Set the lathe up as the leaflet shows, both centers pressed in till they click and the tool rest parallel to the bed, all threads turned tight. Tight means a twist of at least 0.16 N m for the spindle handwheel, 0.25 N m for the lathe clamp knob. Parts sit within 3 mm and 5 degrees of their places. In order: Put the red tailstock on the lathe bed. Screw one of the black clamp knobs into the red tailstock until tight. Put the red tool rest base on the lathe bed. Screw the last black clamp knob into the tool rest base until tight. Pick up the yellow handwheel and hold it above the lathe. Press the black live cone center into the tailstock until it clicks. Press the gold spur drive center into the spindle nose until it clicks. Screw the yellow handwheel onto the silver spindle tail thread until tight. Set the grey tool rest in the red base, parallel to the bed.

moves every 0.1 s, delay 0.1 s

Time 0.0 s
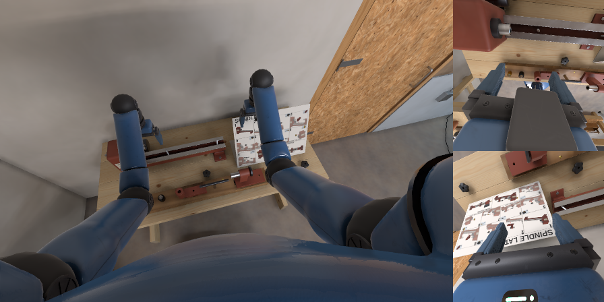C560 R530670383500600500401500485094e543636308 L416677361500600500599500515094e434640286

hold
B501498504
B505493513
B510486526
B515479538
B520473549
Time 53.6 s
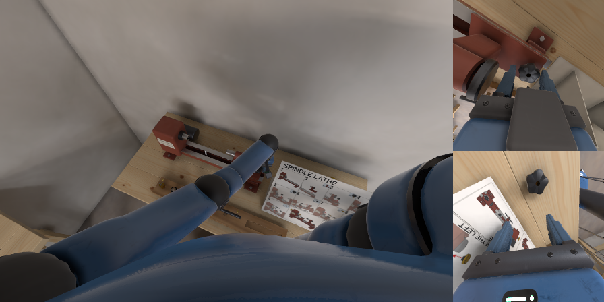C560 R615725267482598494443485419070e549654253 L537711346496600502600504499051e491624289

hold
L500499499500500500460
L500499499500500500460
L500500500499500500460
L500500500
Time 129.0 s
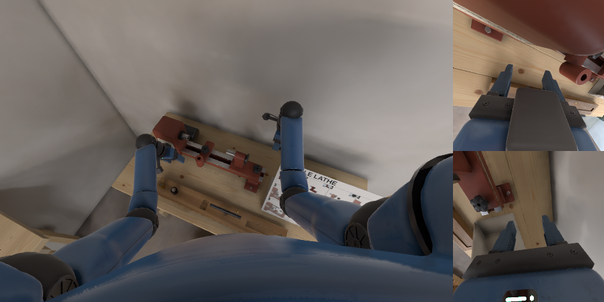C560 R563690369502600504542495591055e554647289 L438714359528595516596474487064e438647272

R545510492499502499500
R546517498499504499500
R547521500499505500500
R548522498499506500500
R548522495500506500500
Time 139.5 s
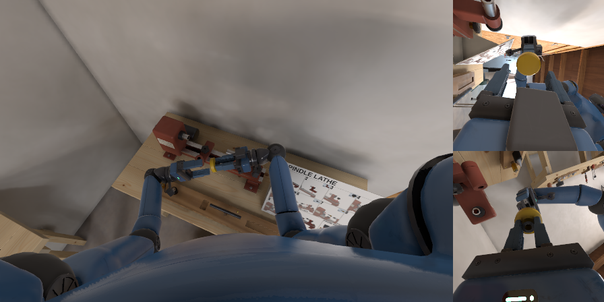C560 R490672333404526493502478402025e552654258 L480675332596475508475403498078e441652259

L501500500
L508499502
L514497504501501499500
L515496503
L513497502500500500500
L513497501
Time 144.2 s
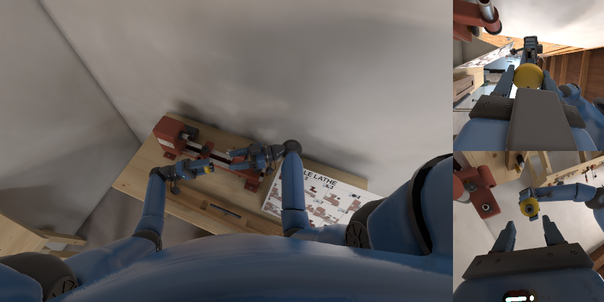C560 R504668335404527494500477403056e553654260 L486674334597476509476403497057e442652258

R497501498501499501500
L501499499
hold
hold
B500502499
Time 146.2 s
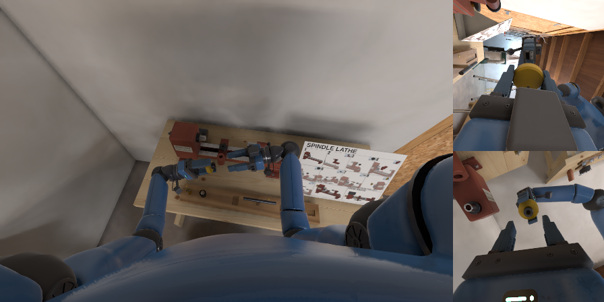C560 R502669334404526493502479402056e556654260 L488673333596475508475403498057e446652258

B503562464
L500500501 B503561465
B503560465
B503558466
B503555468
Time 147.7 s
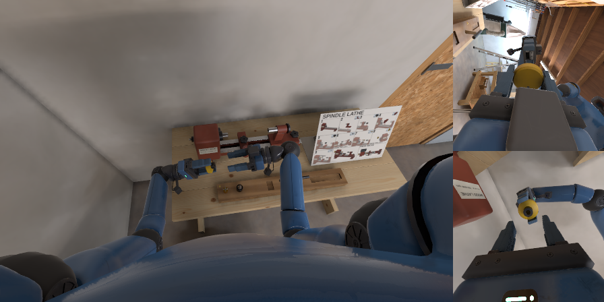C560 R503669334404526493502479402056e554654259 L488673333596474508475403498057e444652259

hold
hold
hold
hold
hold
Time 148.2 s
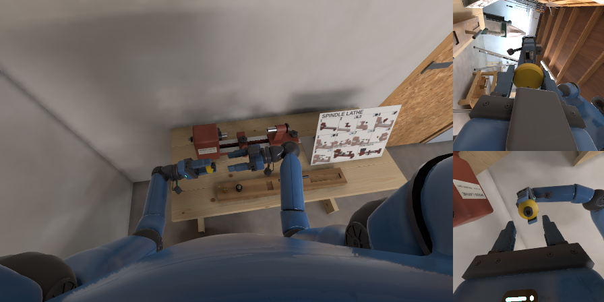C560 R502669334404526493502479402056e553654259 L488673333596475508475403498057e442652259

hold
hold
hold
hold
hold
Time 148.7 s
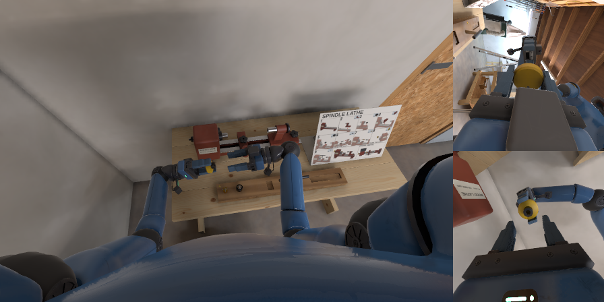C560 R502669334404526493502479402056e553654259 L488673333596475508475403498057e442652259

hold
R501507500501501498500
R504517501502503496500
R509529502503504492500
R513540502504505489500
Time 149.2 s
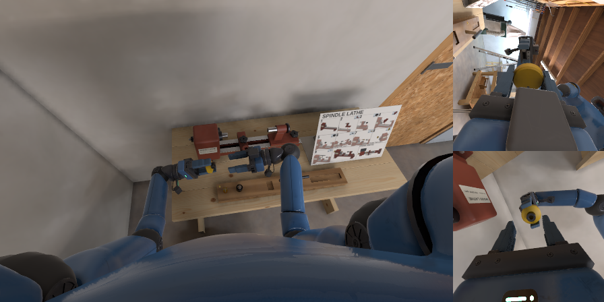C560 R504674335405530496498481402056e553654258 L488673333596475508475403498057e443652259

R516549499504505486500
R519554496505504484500
R522554492506503483500
R523553489505502483500
R522547488504500483500
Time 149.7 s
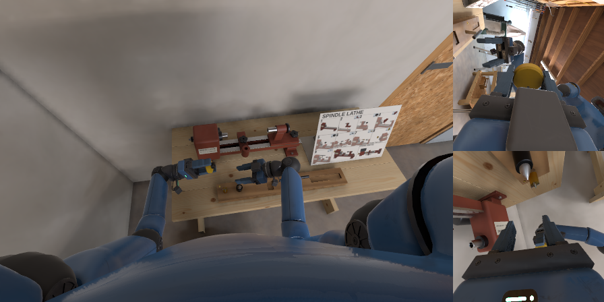C560 R514702333417555506487492401056e552654252 L488673333596475508475403498057e442652259

R520540487504499485500
R516529489503499489500
R510519492501499493500
R505508496
R502502499
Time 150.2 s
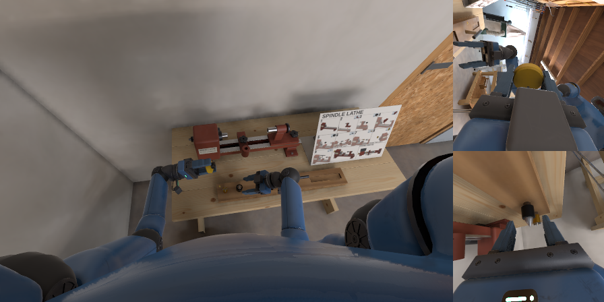C560 R522719327429570508488499401056e551654247 L488673333596475508475403498057e442652259

R500500500500500499500
hold
hold
hold
hold
R495503501
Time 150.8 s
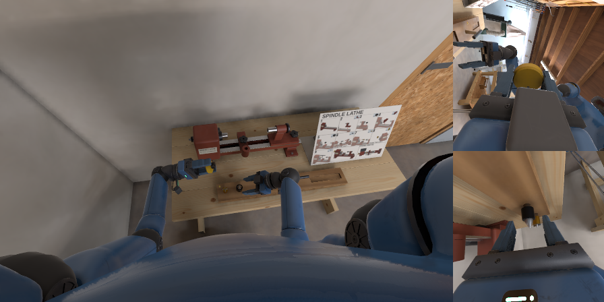C560 R522719327430571508488500401056e551654247 L488673333596475508475403498057e442652259

R490508501
R488511501
R488511502
R487512501
R489511501
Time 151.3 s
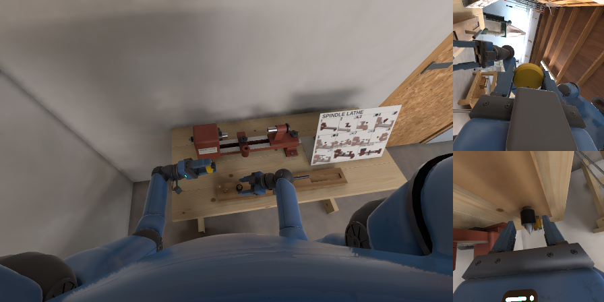C560 R517724328430571508488500401056e552654248 L488673333596475508475403498057e442652259

R493507501
R498502500
hold
hold
R500499500501500500460
R500499500501500500460
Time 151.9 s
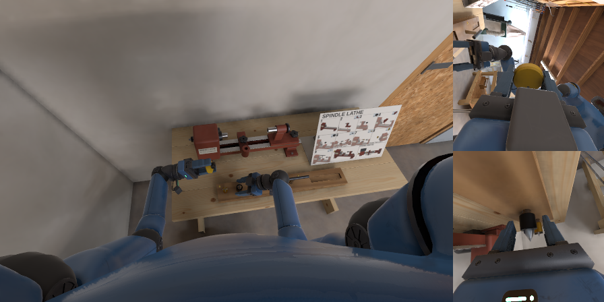C560 R514727328430571508488500401056e552654250 L488673333596475508475403498057e442652259

R500500500500500500460
hold
R500500500500500500460
R500499500500500500463
hold
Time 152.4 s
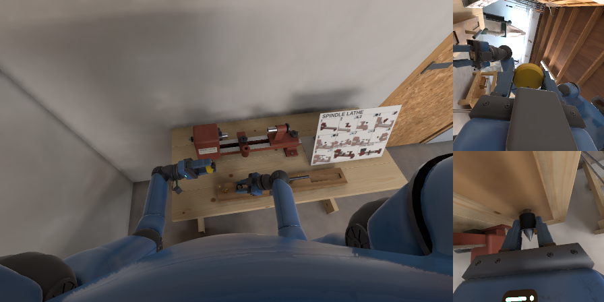C560 R514727328430571508488500401031e552654250 L488673333596475508475403498057e442652259

hold
hold
R500496500
R500491500
R500484500
R500478499
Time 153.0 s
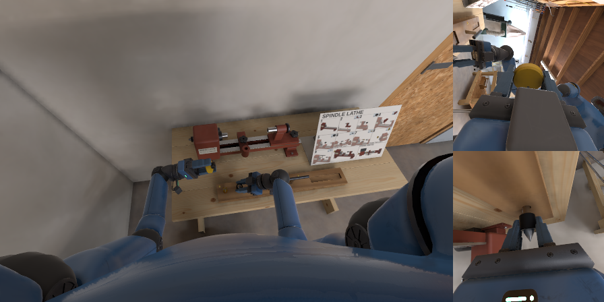C560 R514724328430571508488500401031e552654249 L488673333596475508475403498057e442652258

R501474499
R501474501500499499500
R503479504500498496500
R506487506501498493500
R510494510502498489500
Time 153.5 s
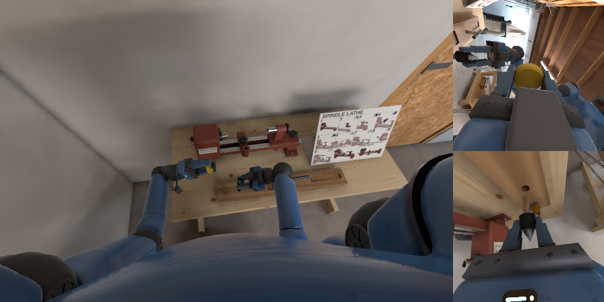C560 R515712330433574507490501401031e552654246 L488673334596475508475403498057e442652259

R513499514502498485500
R515500517502498483500
R516500518503498483500
R516497521504498482500
R516494522505499482500
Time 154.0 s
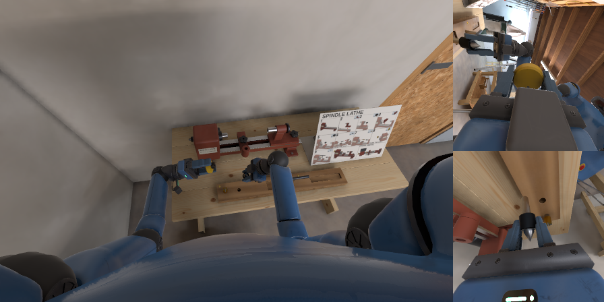C560 R523712338457590509495508400031e553654252 L488673333596475508475403498057e442652259

R517491523506500483500
R517489523506501483500
R516485524506502483500
R515482525507502484500
R514479525508502484500
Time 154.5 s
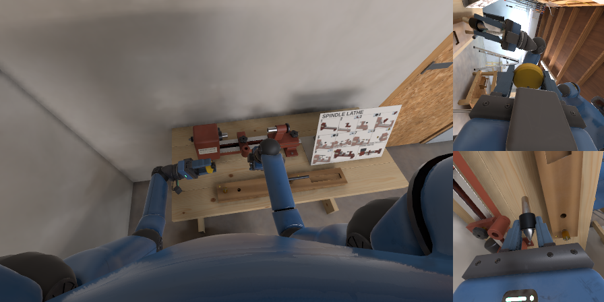C560 R532706351489597520498520402031e551654260 L488673333596475508475403498057e442652259

R514477525508503484500
R513478524508504484500
R510482525507505485500
R508491526506506485500
R505499527505507484500
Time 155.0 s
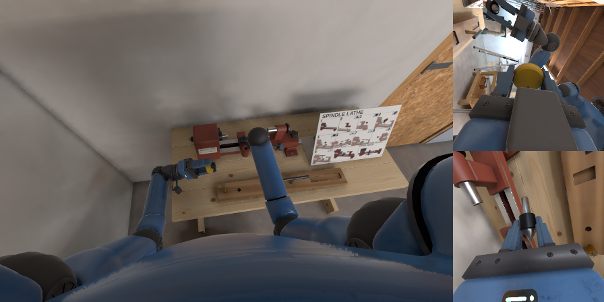C560 R539696365519592533499534406031e549653269 L488673333596475508475403498057e442652259

R501505528504507484500
R498508528504506484500
R495506528505504483500
R493503526506503483500
R491499525507501485500
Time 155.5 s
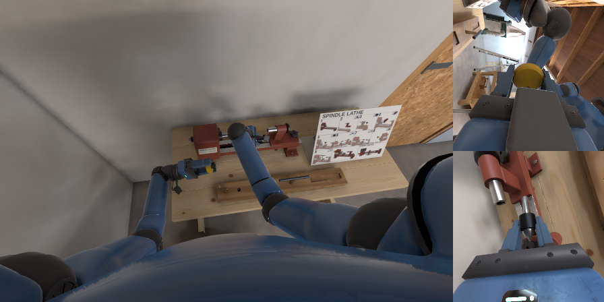C560 R538699381550578537501542409031e540648284 L488673333596475508475403498057e442652258

R491495522507499487500
R495494517505498489500
R500495513504498492500
R504497507
R506498503501499498500
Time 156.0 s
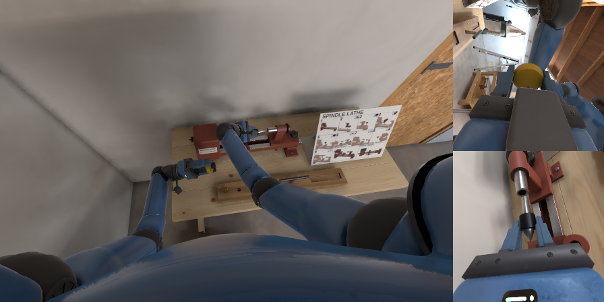C560 R536697391564562545512550414031e533642294 L488673333596475508475403498057e443652258

R505499500
hold
hold
hold
hold
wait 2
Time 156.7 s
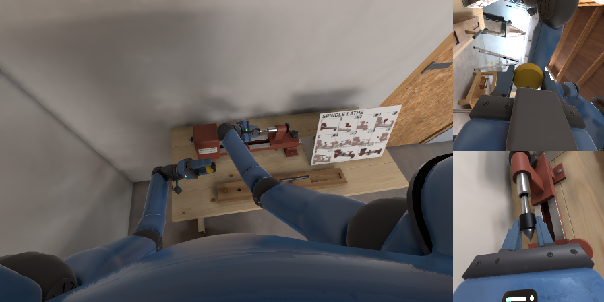C560 R538697392565561545513550414031e533642295 L488673333596475508475403498057e442652258

hold
R502498499
R505498500
R508499501
R512499501
R516499501
R519500502
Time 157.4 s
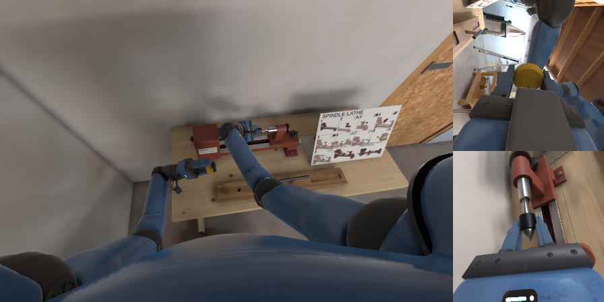C560 R541697392565561545513550414031e535643294 L488673333596475508475403498057e443652258

R520499503
R518499502
R515500502
R516501503
R518501504
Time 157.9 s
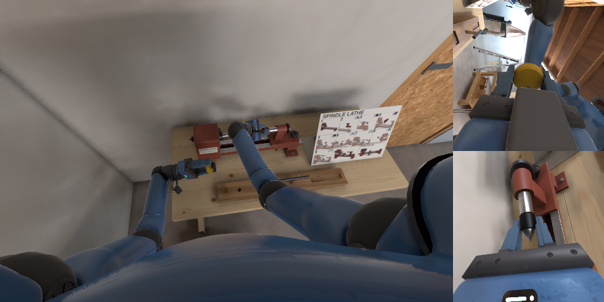C560 R549697393564562546513550414031e539644293 L488673334596474508475403498057e443652259

R518501504
hold
hold
hold
R512501503
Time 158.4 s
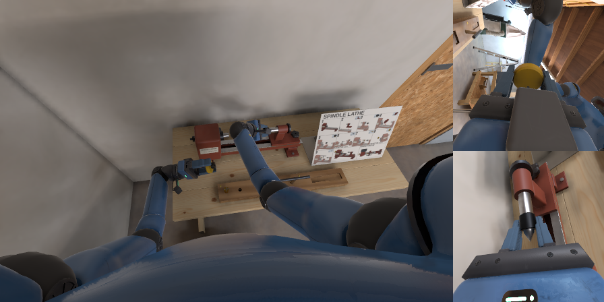C560 R551697393563563545513549414031e541644293 L488673334596474508474403498057e444652259

R507501502
R502500501
R499500500
R499500500
hold
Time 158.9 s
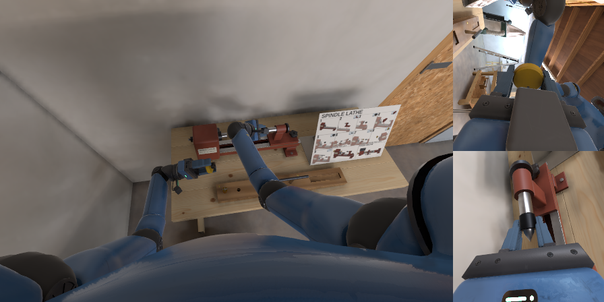C560 R547697393563562546513549414031e537644293 L488673333596475508475403498057e442652259

hold
hold
hold
hold
R498500500501500500525
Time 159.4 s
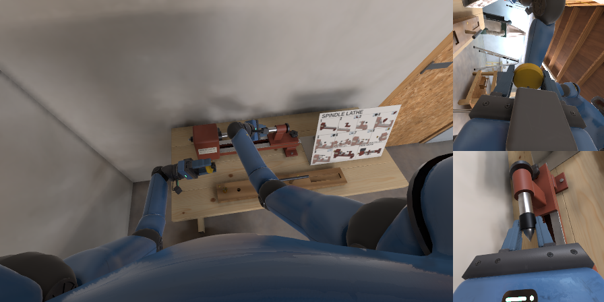C560 R548697393564562545513549414031e537644294 L488673334596475508475403498057e442652259

hold
hold
hold
hold
hold
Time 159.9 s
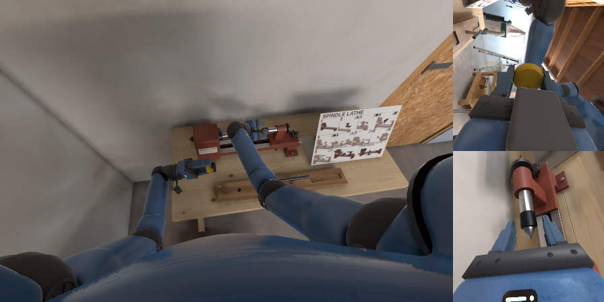C560 R548697393564562546513550414056e538644293 L488673333596475508475403498057e443652259

R500500499
R497497497
R493493494
R488491490500501502500
R486490485500502505500
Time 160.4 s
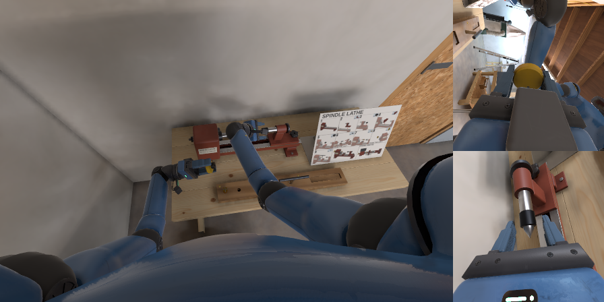C560 R546696392564562546513550414056e537644292 L488673333596475508475403498057e442652258

R486491480501503509500
R487494477501503512500
R489496475500503515500
R489496474500503517500
R487495473500502518500
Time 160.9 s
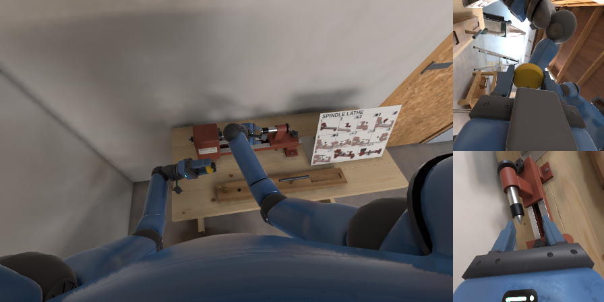C560 R539692381554572543499552414056e540649282 L488673333596475508475403498057e443652259

R485492472499501518500
R484489470499500518500
R483487469499499518500
R482486468499498518500
R481488469499496518500
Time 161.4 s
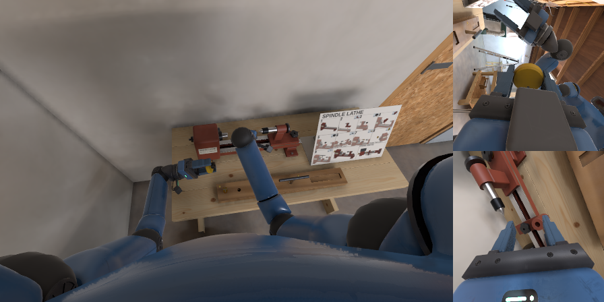C560 R530687365526587542481547414056e546653269 L488673333596475508475403498057e443652259

R479498472499495517500
R477509475499494517500
R475522478498494517500
R474531479498495517500
R475534479498497518500
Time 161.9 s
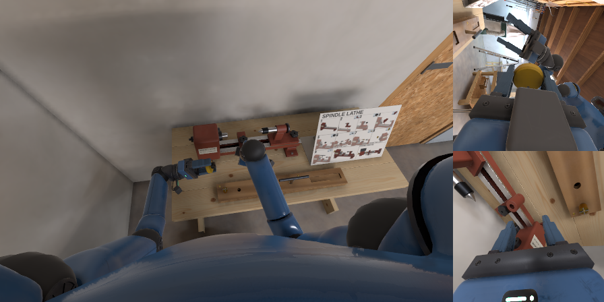C560 R518689350493591541475538411056e552654254 L488673334596475508475403498057e442652259

R477533478498499518500
R479530476498501518500
R482527476498502518500
R486524476497505517500
R489522477497507517500
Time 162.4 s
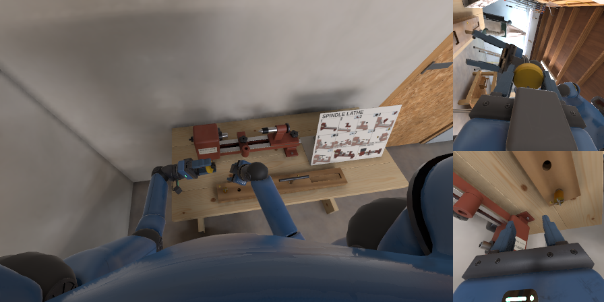C560 R506706337463585537465524409056e557653241 L488673333596475508475403498057e442652259

R492520478497508516500
R496518479497509515500
R499515481497509513500
R501512483497509510500
R502508488498507507500
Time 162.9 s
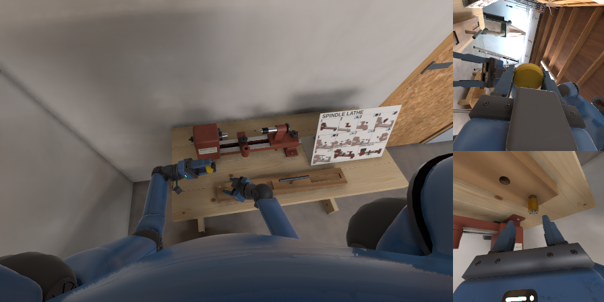C560 R502716326446574540447506416056e561651230 L488673333596475508475403498057e442652259

R502505493499505505500
R501502497
R500501499
hold
hold
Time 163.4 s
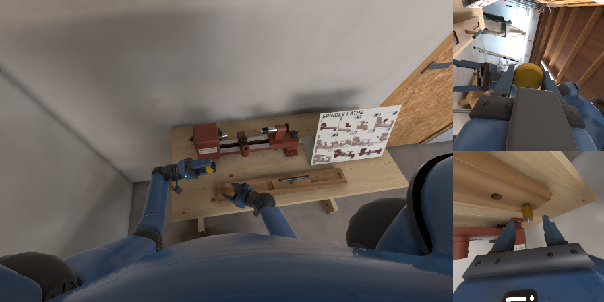C560 R503719322443570543440500420056e562650227 L488673333596475508475403498057e442652259

hold
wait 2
R497504503500500500494
R493508506
R491511507
R490512507
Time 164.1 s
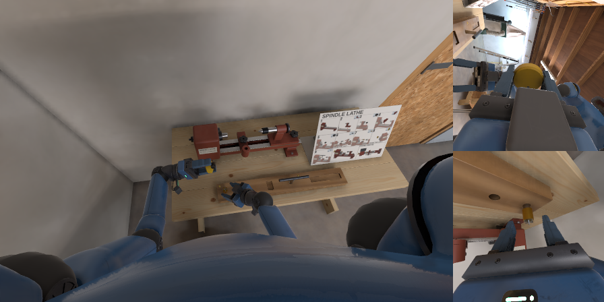C560 R501721324443570543440500420056e562650229 L488673334596475508475403498057e442652259

R490512507
R491511507
R495507504
hold
hold
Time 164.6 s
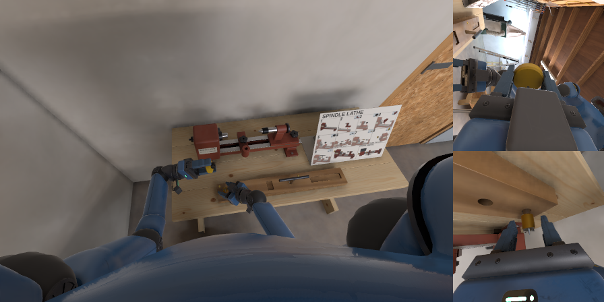C560 R497727327443570543440500420050e561652236 L488673333596475508475403498057e443652258

R500499499
hold
R500500500500499500460
R500500500500499500460
R500500500500500500460
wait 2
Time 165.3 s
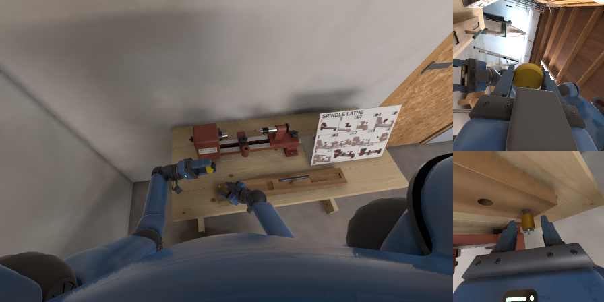C560 R497727327443571542441500420050e561652236 L488673333596475508475403498057e442652259

R500499500500500500463
hold
R500499500
hold
R500494500
R500488500
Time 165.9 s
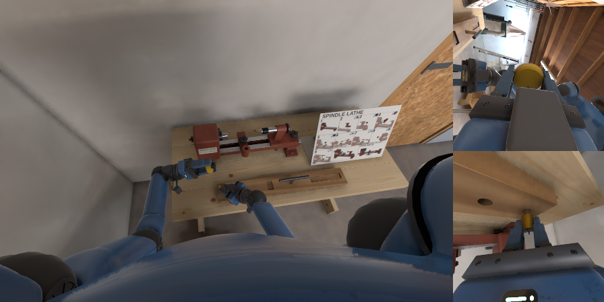C560 R497727327443571542441500420023e561652236 L488673333596475508475403498057e442652259

R500481499
R500475499
R500473500
R500474500
R500480500
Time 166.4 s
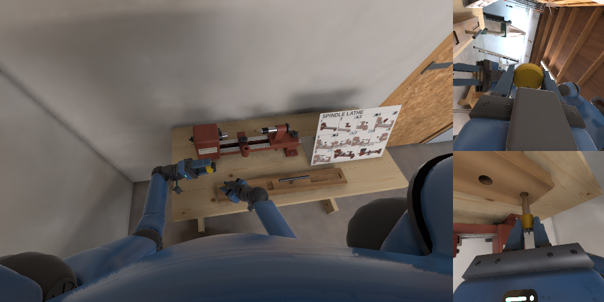C560 R497716327443571542440500420023e562651233 L488673333596475508475403498057e442652259

R500486500498503502500
R500492500488515509500
R500497500477528517500
R500500500472534521500
R500500500472536522500
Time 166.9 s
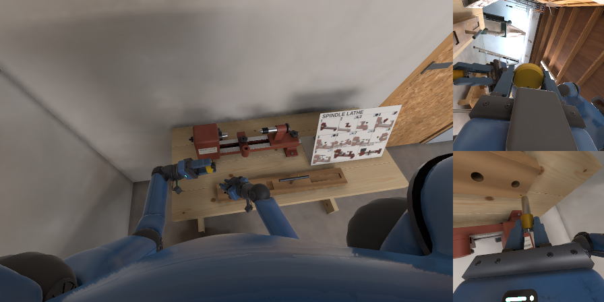C560 R497710327443571542426478437023e563651231 L488673333596475508475403498057e442652259

R500499500472536521500
R500499500473533520500
R500499503482522514500
R500498508491510507500
R501496515493506504500
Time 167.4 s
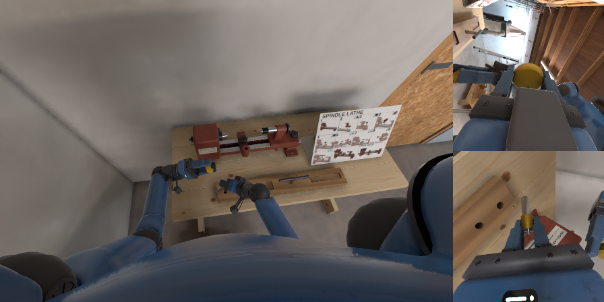C560 R497710328443571542424435506023e562651232 L488673333596475508475403498057e442652259

R501494521491507504500
R503492527489508506500
R505489531488509507500
R507487533487510507500
R509484533487510508500
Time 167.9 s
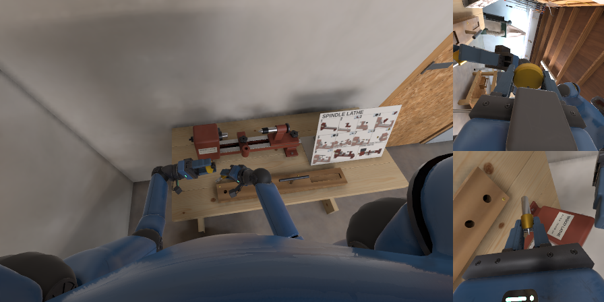C560 R498706340441572537433431528023e556653242 L488673333596475508475403498057e443652259

R513482533488509508500
R515480533488509508500
R517480533487509508500
R519482534487509507500
R520488535488508508500
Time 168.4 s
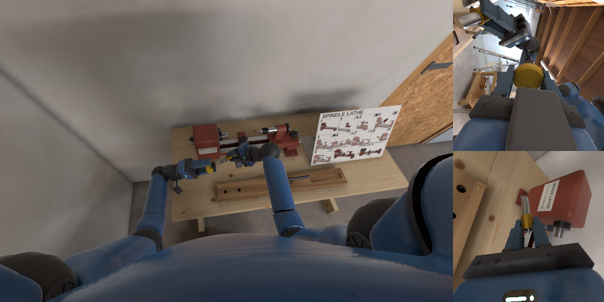C560 R505697358436571530451433556023e552654261 L488673333596475508475403498057e442652259

R518495536488508509500
R517502537488509509500
R516507536489509509500
R514507533490509509500
R512505528491508508500
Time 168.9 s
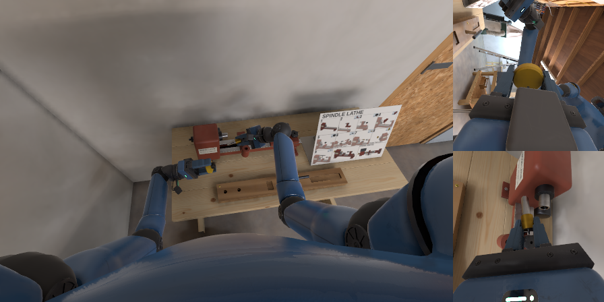C560 R515695378429566525472442577023e554649284 L488673333596475508475403498057e442652258

R506502520493506506500
R501500513495505505500
R496499506
R494499501499501501500
R495499499
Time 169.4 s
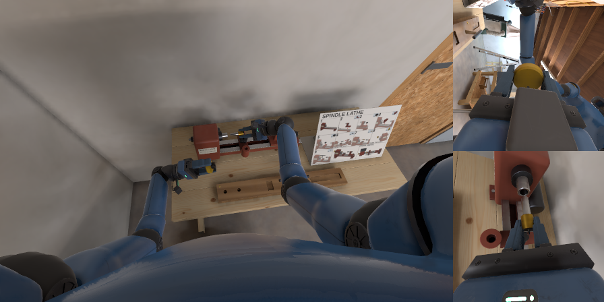C560 R517697389425561525487450585023e556644296 L488673333596475508475403498057e442652258

hold
hold
hold
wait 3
R499500499
R497500499
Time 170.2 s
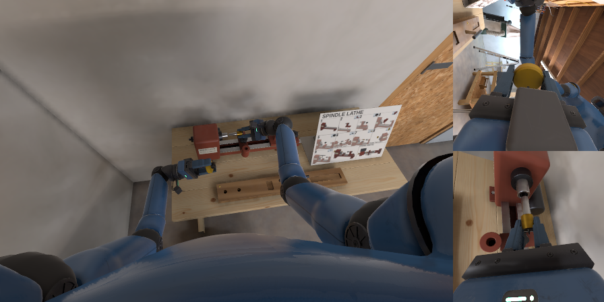C560 R516697389425561525487450586023e555644296 L488673333596475508475403498057e442652259

R495500499
R492499499
R488499498
R483499497
R480499496
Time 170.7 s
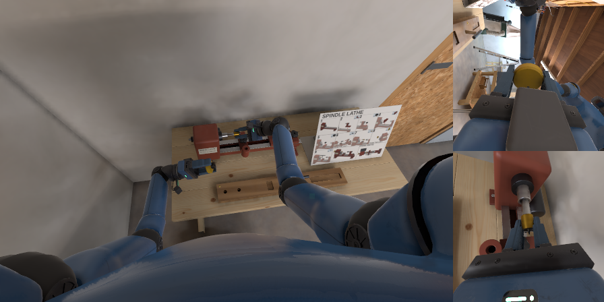C560 R511697388425561525487450586023e554644296 L488673333596475508475403498057e442652258

R480499496
R483500497
R485500498
R485500498
R483501497
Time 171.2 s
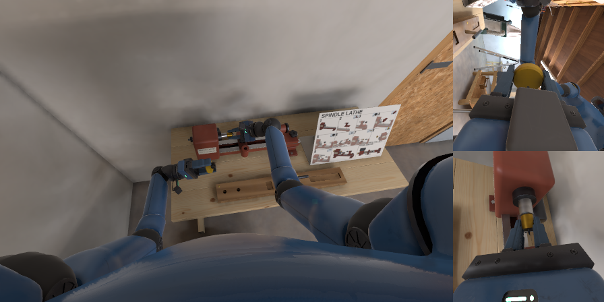C560 R503697387425562525488450586023e550645294 L487673333597475508475403498057e441652259

R483501497
hold
hold
hold
R488500498
